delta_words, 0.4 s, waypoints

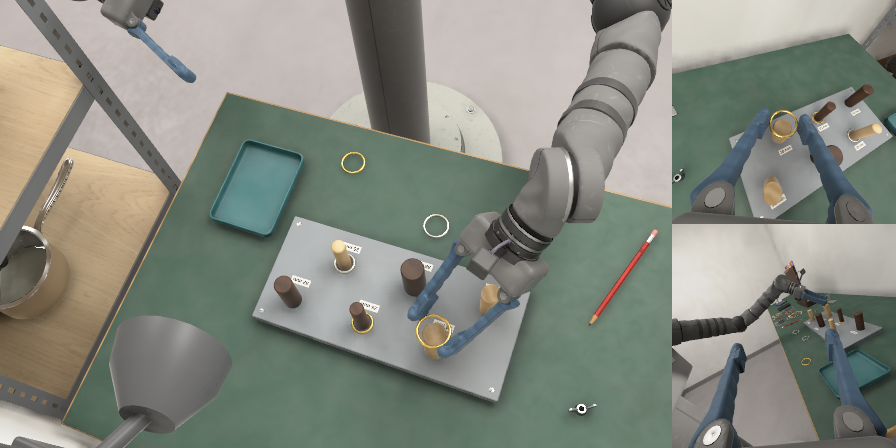R -305 812 673, 85 7 -53, -52 28 -81, 124. L -10 920 257, -61 67 -44, -58 0 81, 45. Camera 1036, -14 90 40, 99 15 0

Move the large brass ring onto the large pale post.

R right 0 L right 1 down 26 close 7
